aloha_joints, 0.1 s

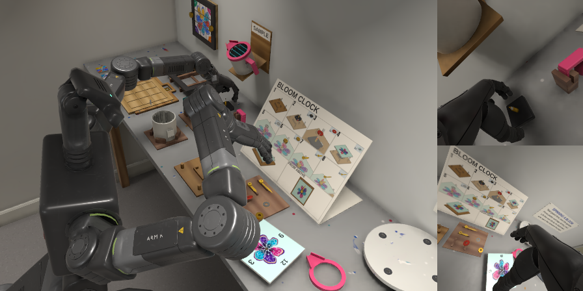R joints 130 29 -83 109 89 -96 80, 433 -55 284, 0 0 -100, 100 0 0, 96, tips 15 -12 123, 21 106 124, 4 106 125, -13 107 122, -28 104 102. L joints 111 66 -116 58 103 -45 -2, 590 589 36, 0 0 -100, -99 -15 0, 71, tips 15 -3 124, 24 -90 126, 6 -90 125, -10 -40 66, -22 -39 60. Torso joints 218. Base. Camera 142 -812 979, 22 75 -63, 96 -29 0
[1.930, 1.149, -2.022, 1.012, 1.792, -0.786, -0.027, 0.74, 0.015, -0.003, 0.124, 0.024, -0.090, 0.126, 0.006, -0.090, 0.125, -0.010, -0.040, 0.066, -0.022, -0.039, 0.060, 2.274, 0.504, -1.444, 1.898, 1.555, -1.681, 1.392, 1.00, 0.015, -0.012, 0.123, 0.021, 0.106, 0.124, 0.004, 0.106, 0.125, -0.013, 0.107, 0.122, -0.028, 0.104, 0.102, 0.218, 0.000, 0.000, 0.000]

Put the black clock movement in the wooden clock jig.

[1.936, 1.150, -2.025, 1.031, 1.765, -0.786, 0.016, 0.75, 0.015, -0.003, 0.124, 0.024, -0.090, 0.125, 0.006, -0.090, 0.125, -0.010, -0.040, 0.067, -0.021, -0.039, 0.060, 2.273, 0.503, -1.445, 1.897, 1.555, -1.681, 1.392, 1.00, 0.015, -0.012, 0.123, 0.021, 0.106, 0.124, 0.004, 0.106, 0.125, -0.013, 0.107, 0.122, -0.028, 0.104, 0.102, 0.218, 0.000, 0.000, 0.000]
